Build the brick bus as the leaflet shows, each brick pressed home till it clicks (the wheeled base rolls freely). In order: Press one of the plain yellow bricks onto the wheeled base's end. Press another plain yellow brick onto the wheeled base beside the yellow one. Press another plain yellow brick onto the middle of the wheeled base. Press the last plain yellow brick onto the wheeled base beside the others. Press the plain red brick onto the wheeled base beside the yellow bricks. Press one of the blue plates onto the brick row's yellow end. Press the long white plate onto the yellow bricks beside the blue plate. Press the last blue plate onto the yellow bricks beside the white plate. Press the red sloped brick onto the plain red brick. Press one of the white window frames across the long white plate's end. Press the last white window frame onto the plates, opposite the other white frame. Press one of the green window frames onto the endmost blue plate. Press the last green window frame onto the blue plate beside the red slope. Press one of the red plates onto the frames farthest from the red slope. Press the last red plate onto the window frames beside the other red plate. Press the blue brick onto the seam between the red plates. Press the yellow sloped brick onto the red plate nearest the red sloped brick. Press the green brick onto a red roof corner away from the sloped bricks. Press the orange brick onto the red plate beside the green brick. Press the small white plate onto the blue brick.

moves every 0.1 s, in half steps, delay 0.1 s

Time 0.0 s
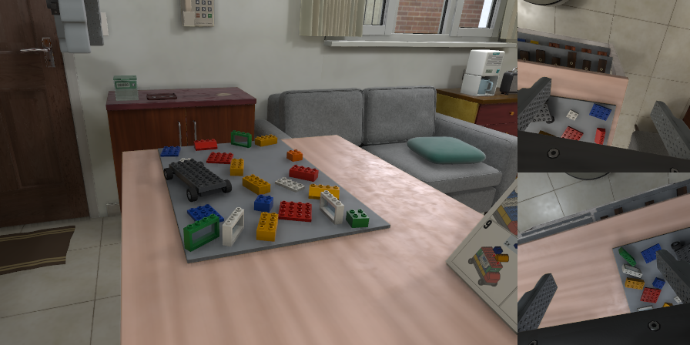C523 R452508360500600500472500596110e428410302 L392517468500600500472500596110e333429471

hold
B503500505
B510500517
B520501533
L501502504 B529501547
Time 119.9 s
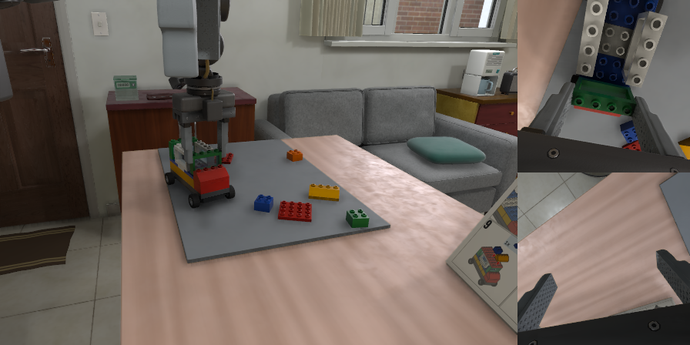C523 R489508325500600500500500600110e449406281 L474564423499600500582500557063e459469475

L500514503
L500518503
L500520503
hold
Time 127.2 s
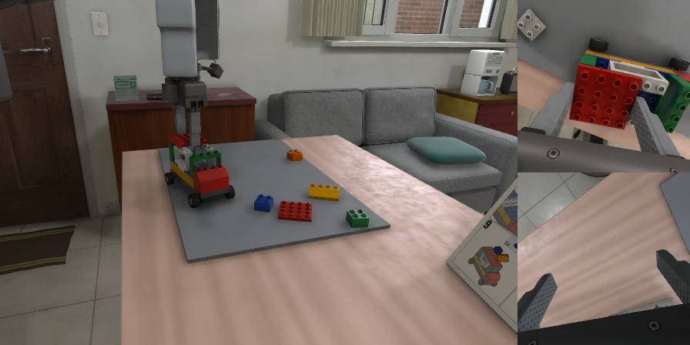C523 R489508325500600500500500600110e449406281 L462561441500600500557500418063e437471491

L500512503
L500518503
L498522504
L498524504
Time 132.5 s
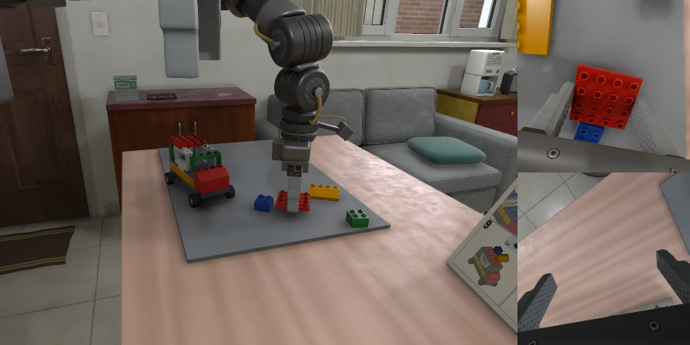C523 R489508325500600500500500600110e448407280 L517576410500600500482500402063e478474449

L414412534500542500500e451426568
L395430540500550503500
L385456544500556503500
L379480547500560503500
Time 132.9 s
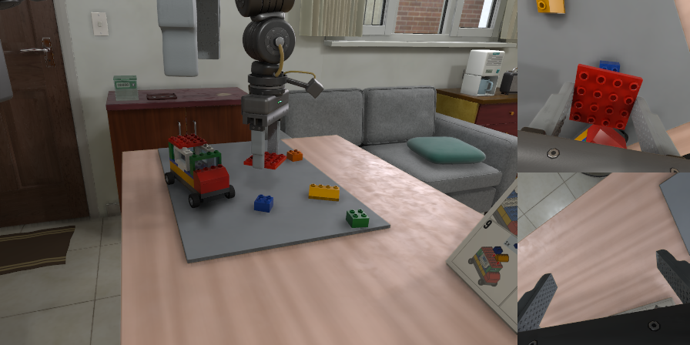C523 R489508325500600500500500600110e449407280 L499559417501600500453500412063e466461465

L388494544501556501500
L400500539501548501500
L421500530501538501500e459500541
L443500521500528503500e469498529
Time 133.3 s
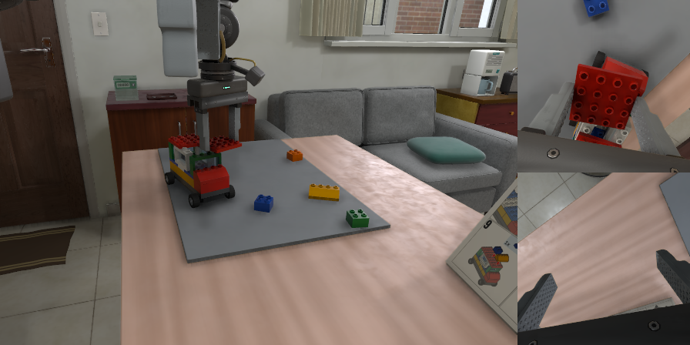C523 R489508325500600500500500600110e449407280 L475557426501600500422501437063e455461477

L467502512500516503500
L486504505500508500500
L496504501500502500500
L500502500
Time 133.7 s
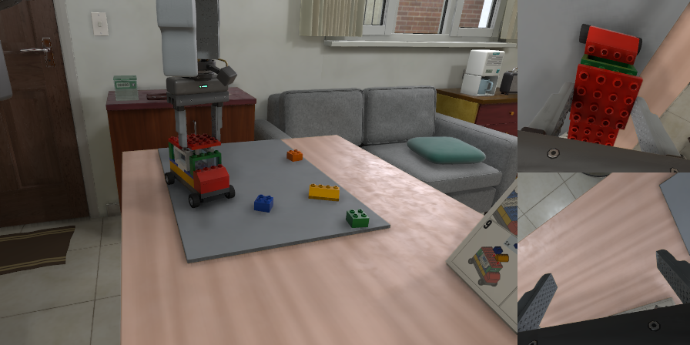C523 R489508325500600500500500600110e449406281 L471558428500600500418500443063e453462479

hold
hold
L501508499
L503516497
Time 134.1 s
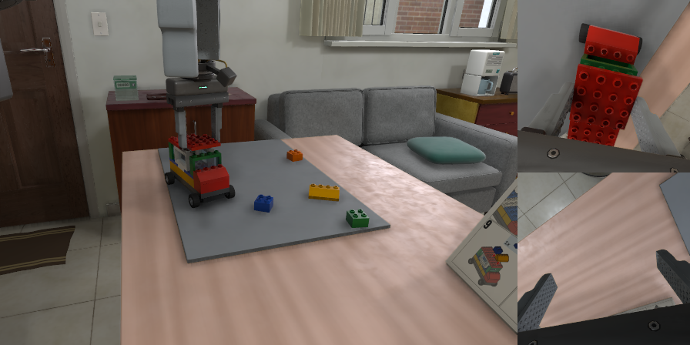C523 R489508325500600500500500600110e449406281 L471558428500600500418500443063e453462479

L500516500
L499510501
hold
L500502503
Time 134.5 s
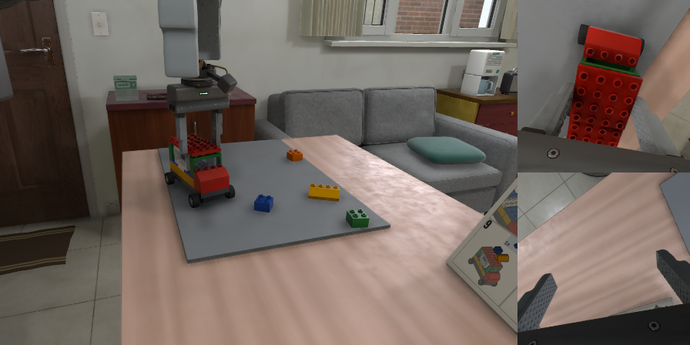C523 R489508325500600500500500600110e449406281 L471561428500600500418500443063e454464479

L501504501
L500506500
hold
hold
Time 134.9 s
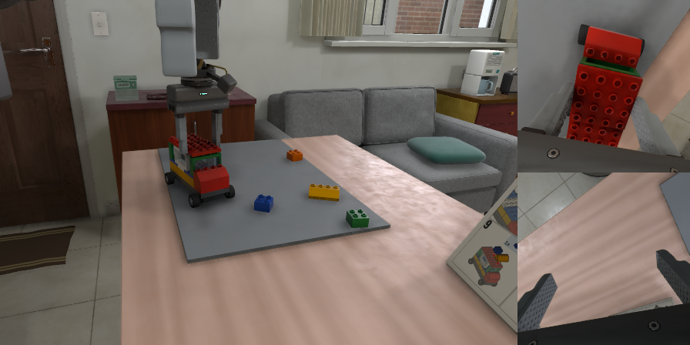C523 R489508325500600500500500600110e449406281 L471561428500600500418500443063e454464479

hold
L500512503
L500518503
L498522504501500501500
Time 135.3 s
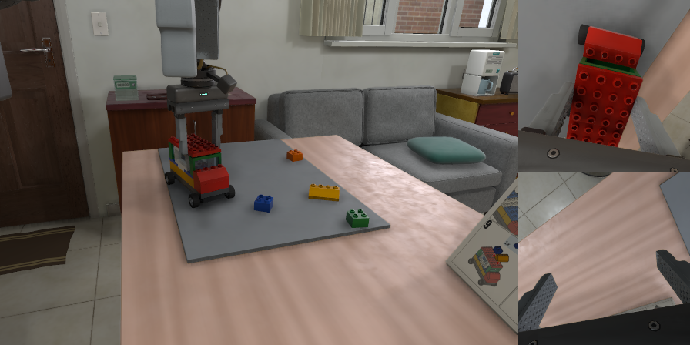C523 R489508325500600500500500600110e449406281 L471562428500600500418500443063e454465479

L500524506
hold
hold
hold
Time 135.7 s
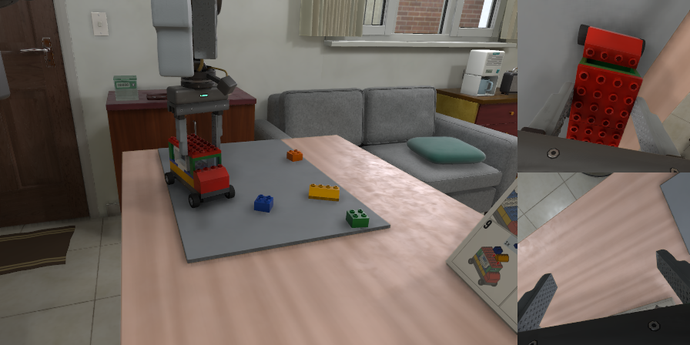C523 R489508324500600500500500600110e449406281 L471562428500600500418500443063e454465479

hold
hold
hold
L500514503
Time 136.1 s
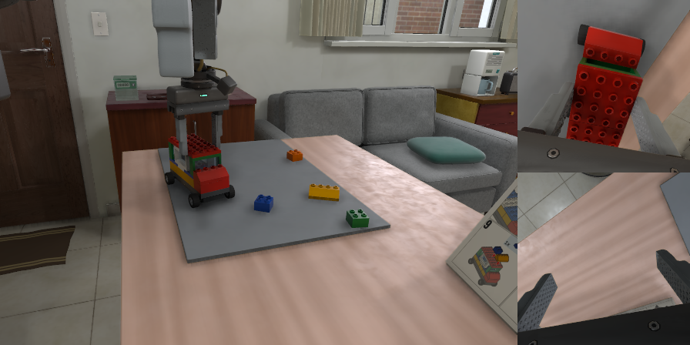C523 R489508324500600500500500600110e449406281 L471562428500600500418500443063e454465479

L499504501500500500513
L500502500
hold
L499498499
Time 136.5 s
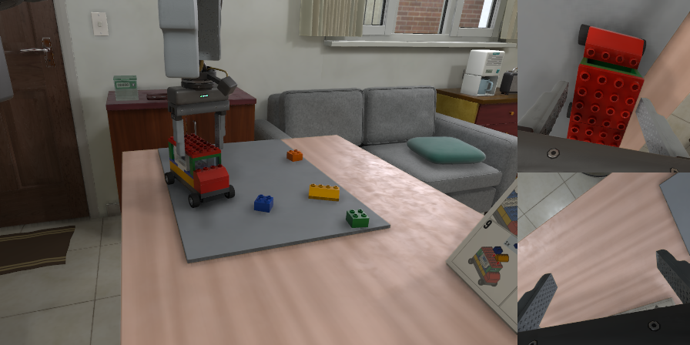C523 R489508325500600500500500600110e449407281 L471562428500600500418500443076e454465479

L499494499
L499486499
L501478499
L512468495500494500500
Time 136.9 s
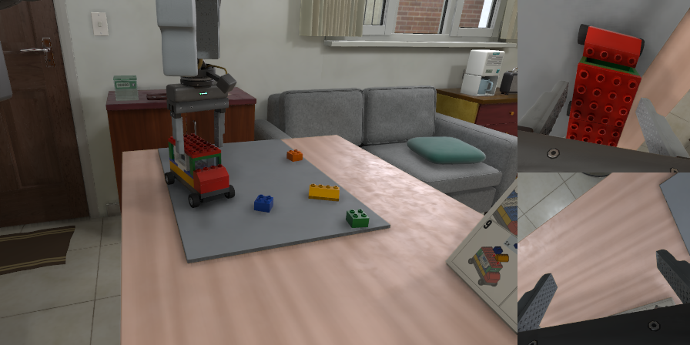C523 R489508325500600500500500600110e449406281 L471559428500600500418500443076e453463479

L524466488500486500468
L546484479500472500500e524480473
L568510470500458500500e546496452
L593540460500446500500
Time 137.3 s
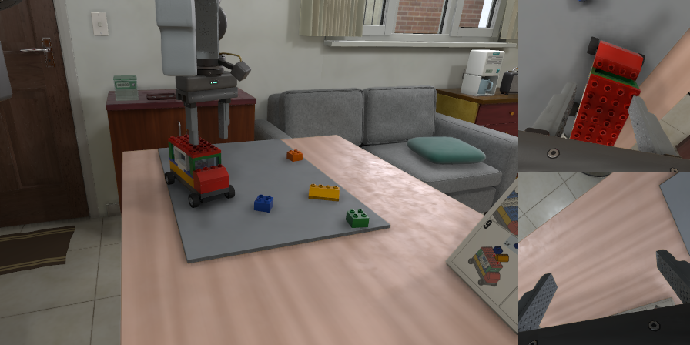C523 R489507325500600500500500600110e449406281 L482557423500600500434500425044e458460474

L608562454500438500500
L601574456500440500500
L583574463500448500500
L558560474500464497500
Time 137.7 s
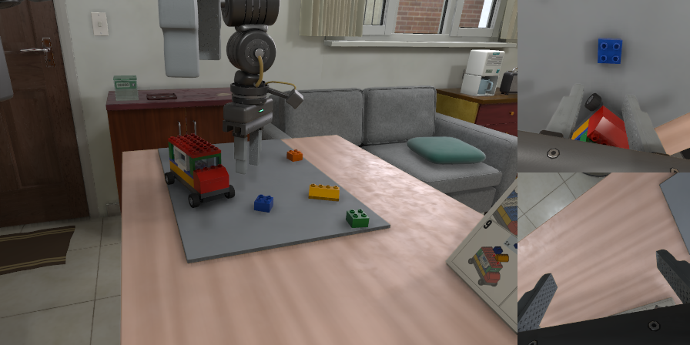C523 R489508325500600500500500600110e449406281 L500570415499600500464500407044e472470460

L535542484500478497500
L516520493
hold
hold
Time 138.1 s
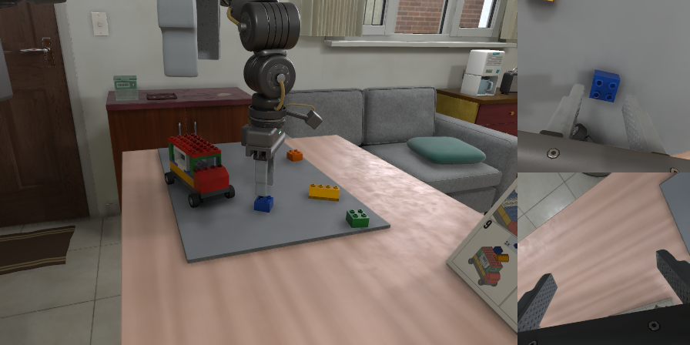C523 R489508325500600500500500600110e449406281 L504575413500600500474500404044e474474456

L500500500500498500500
hold
L500500500500500500500
L500510500
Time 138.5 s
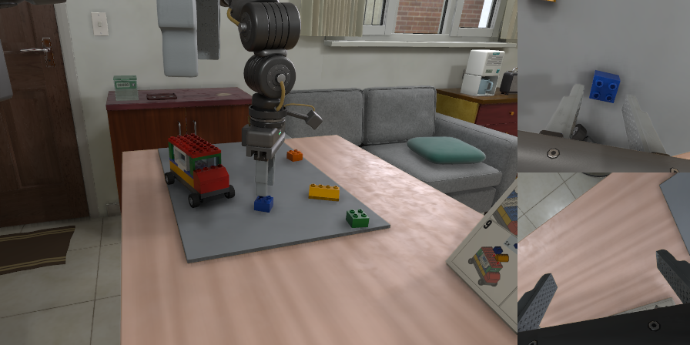C523 R489508325500600500500500600110e449406281 L504576413500600500474500403044e474474456

L499528499
L499538499
L500534500
L500520500500500500475
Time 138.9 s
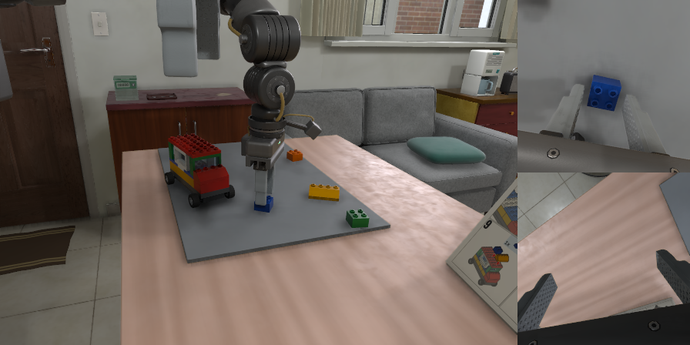C523 R489508325500600500500500600110e449406281 L505582413500600500474500403044e475479455

hold
hold
hold
hold
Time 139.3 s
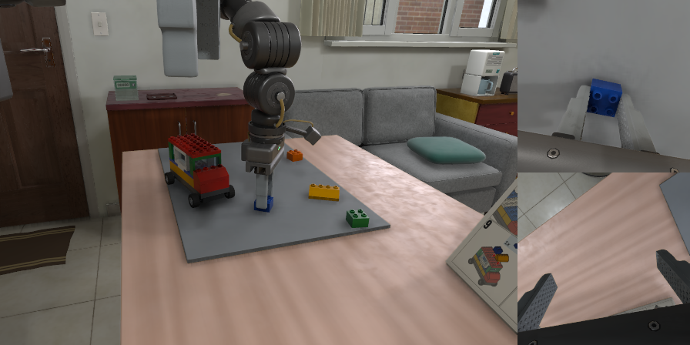C523 R489508325500600500500500600110e449406281 L504583413500600500474500403030e475479455

hold
L500494500e500490500
L500482500500502500500e499484501
L493462504500504500500e493470510
L481436509500510500500e484456521
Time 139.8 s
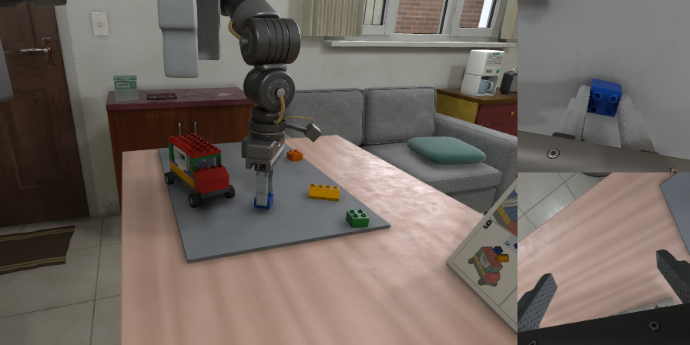C523 R489508325500600500500500600110e449406281 L504577414500600500472500404030e475476455

L467414517500518500500e470438536
L451398527500526500500e456428549
L434400537500534500500e443430559
L418414547501542501500e434440564
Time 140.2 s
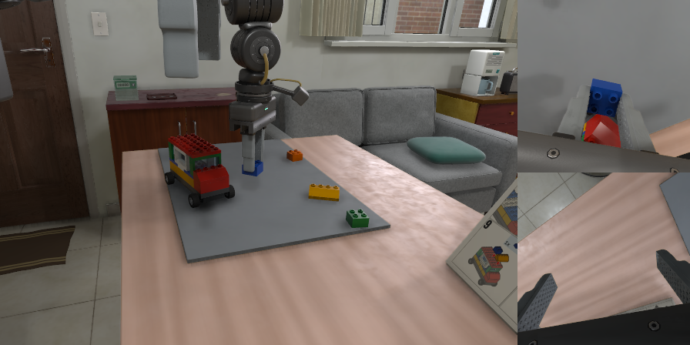C523 R489508325500600500500500600110e449406281 L493558420501600500453500412030e466463465

L409444552500546503500
L409470552500548503500
L413488548500546503500
L423496544501540501500
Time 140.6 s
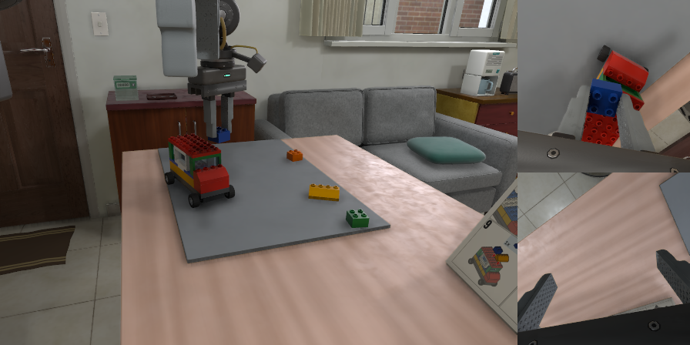C523 R489508325500600500500500600110e449406280 L474552430500600500427500432030e452458479

L441502533500532500500
L457506524500522500500
L474510513501514501500
L488512505
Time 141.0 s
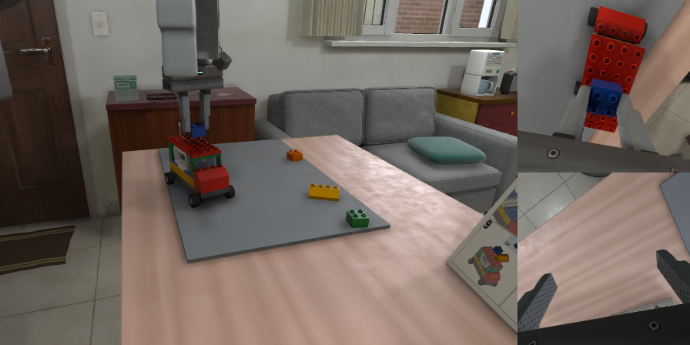C523 R489508325500600500500500600110e449406280 L467553434500600500418500442030e444461485

L496512501
hold
hold
hold
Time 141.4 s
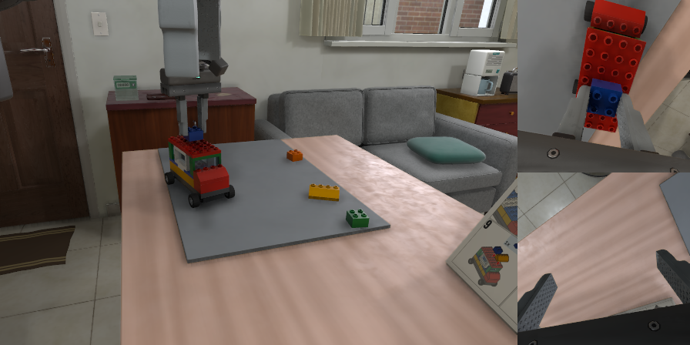C523 R489508325500600500500500600110e449406281 L466554434500600500418500443030e444462485

L501506499
L503512500e503500500
L501510499
L501506499
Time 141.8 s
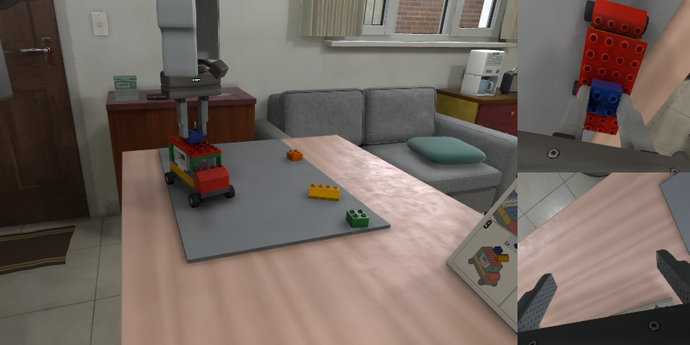C523 R489508325500600500500500600110e449406281 L467556434500600500418500443030e445462485

L499504499
L497504500
L497508500
L499514501
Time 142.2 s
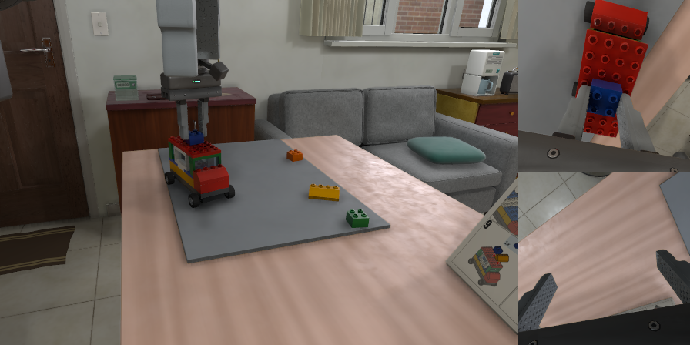C523 R489508325500600500500500600110e449406281 L466556434500600501418500443030e445462485

L499520501
L498526504
hold
L497526506
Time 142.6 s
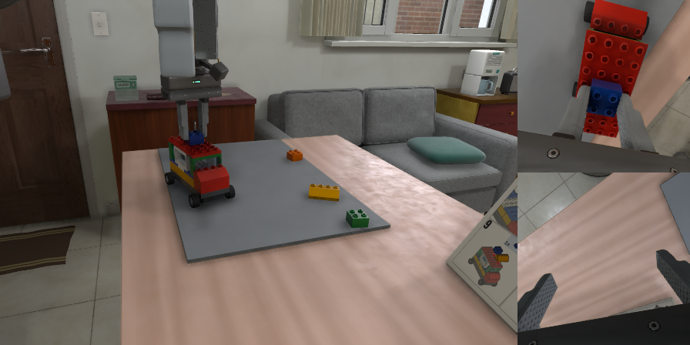C523 R489508324500600500500500600110e449406281 L467556434500600501418501443030e445463485

hold
hold
hold
L499514501
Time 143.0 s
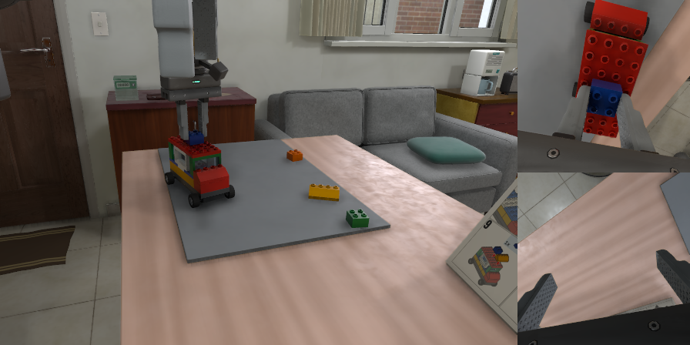C523 R489508324500600500500500600110e449407281 L467556434500600501418501443030e445463485

L499502501
L499494501
L499488501
L497486497
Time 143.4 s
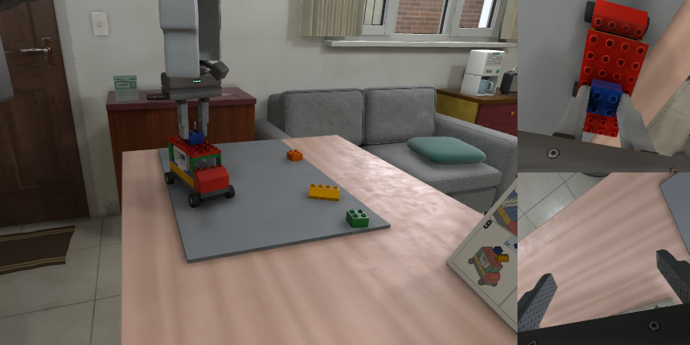C523 R489508325500600500500500600110e449407281 L466555435500600500418500443030e445462485

hold
hold
hold
L501502501
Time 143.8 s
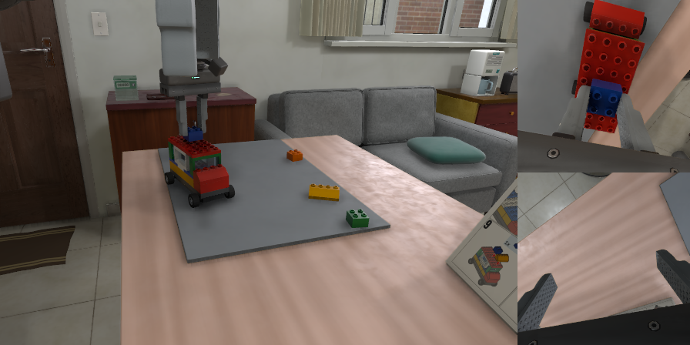C523 R489508325500600500500500600110e449406281 L466554434500600500418500443030e445462485

L500504500
L497508500
L497508500499500499500
L499508501
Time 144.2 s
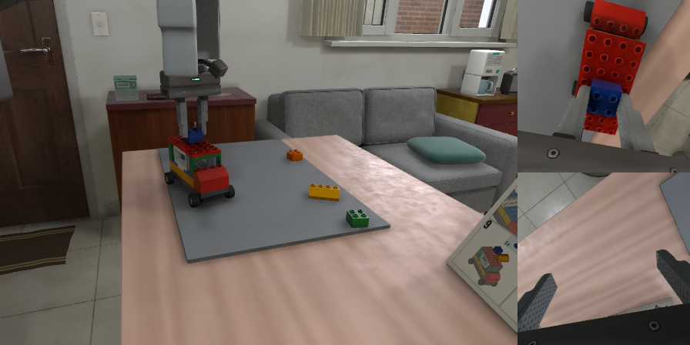C523 R489508325500600500500500600110e449406281 L466556434500600500418500443030e445463485

L501506501
L501506501
L501506501
L500510503501500501500
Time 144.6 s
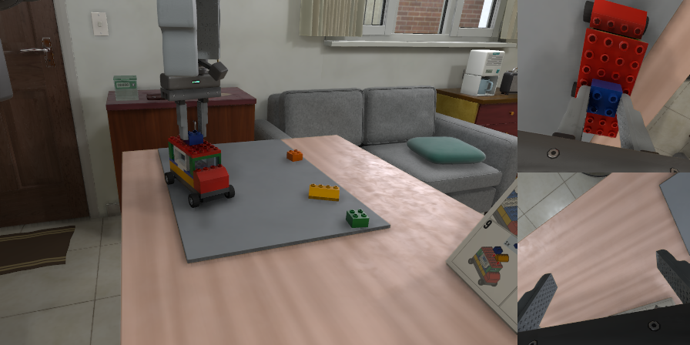C523 R489508325500600500500500600110e449406281 L466557434500600500418500443030e444463486

L500516503
L500518503
L500518503
hold
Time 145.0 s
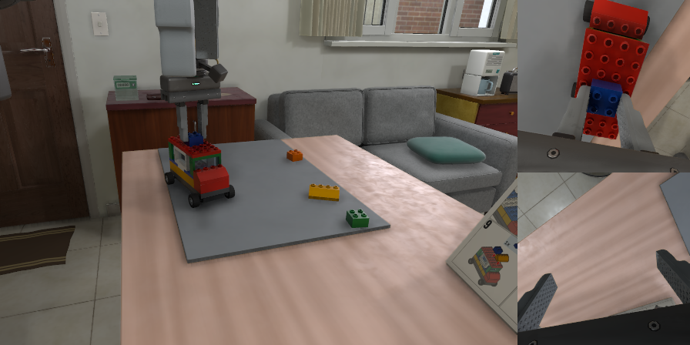C523 R489508324500600500500500600110e449406281 L466557434500600500418500443030e445464485

hold
hold
L500510503
L500502503500500500514
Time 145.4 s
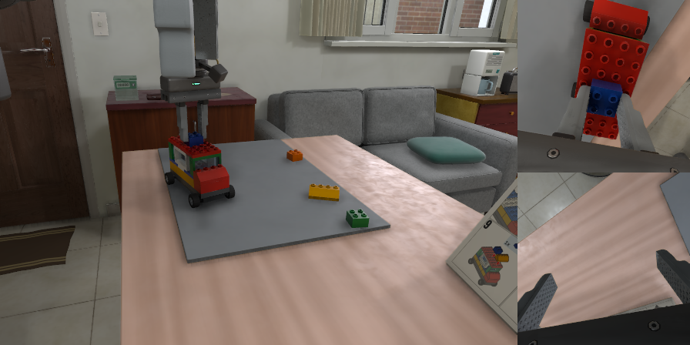C523 R489508324500600500500500600110e449407281 L466557434500600500418500443030e445464485

hold
L500500500
hold
L500496497
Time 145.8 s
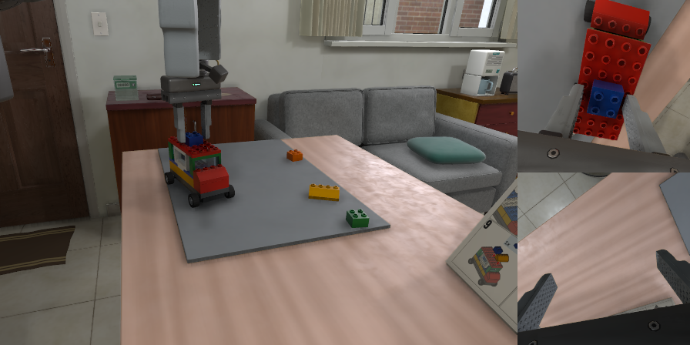C523 R489508325500600500500500600110e449406281 L466557434500600500418500443044e445464485

L501486499500498500500
L506474500500494500532e496478496
L516456499500484500500e495466494
L528448495500472500500e499464490
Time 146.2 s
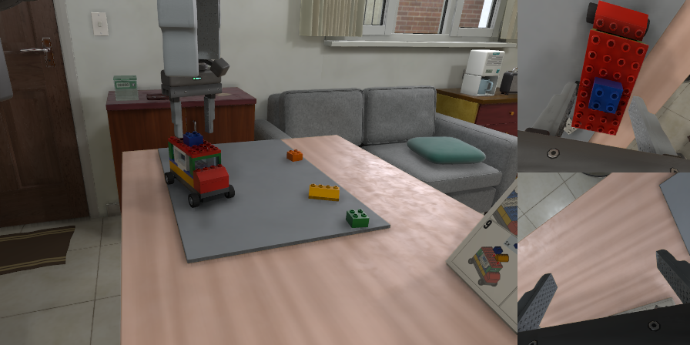C523 R489508325500600500500500600110e449406281 L468551434500600500423500437076e444460485

L547458495500456500500e509472486
L562480494500442500500e525484477
L575494493500428500500e537492469
L582500492499420501500e541496465
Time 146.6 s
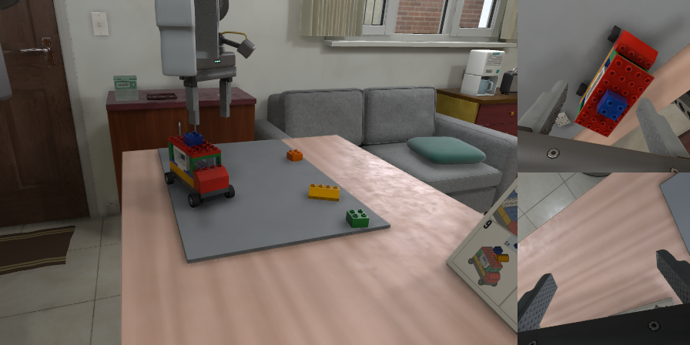C523 R489508325500600500500500600110e449406281 L482547433500600500457500410076e448456481

L584506493500418500500
L584510493500418500500
L584520493501418499500
L585532492500418500500
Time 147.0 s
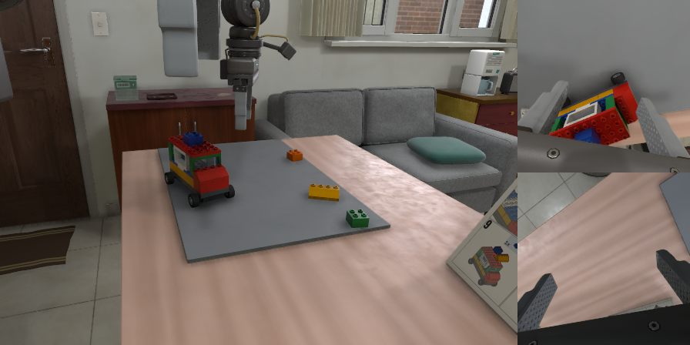C523 R489508325500600500500500600110e449407281 L497549432500600500507500400076e458458473

L585546492500418500500
L587556493501416499500e553540451
L584560493501418499500e551544447
L584562493501418499500e550550442
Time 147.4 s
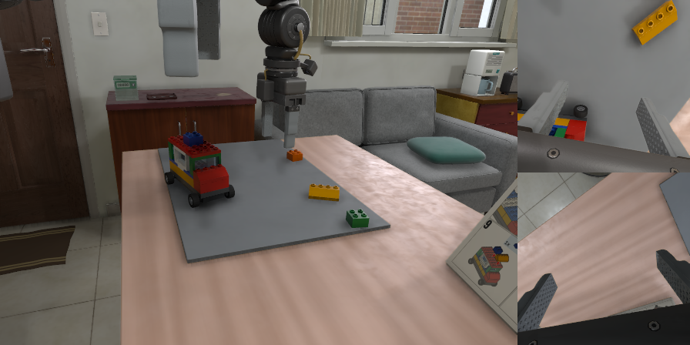C523 R489508325500600500500500600110e449406281 L515559430499600500562500422076e469466462

L582562492500420497500
L580560492500424497500
L567552495501434499500
L555542495501446499500
